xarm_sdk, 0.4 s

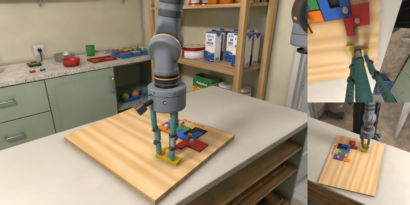R 474 217 50, 0 0 -100, -71 -70 0, 37. Camera 19 576 433, 76 -53 -37, -58 -81 -4
arm.set_servo_cartesian([474.4, 216.9, 50.3, -180.0, -0.2, -45.2])
arm.set_gripper_position(246)

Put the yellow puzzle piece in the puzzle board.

arm.set_servo_cartesian([474.2, 217.1, 46.6, -180.0, -0.2, -45.2])
arm.set_gripper_position(0)
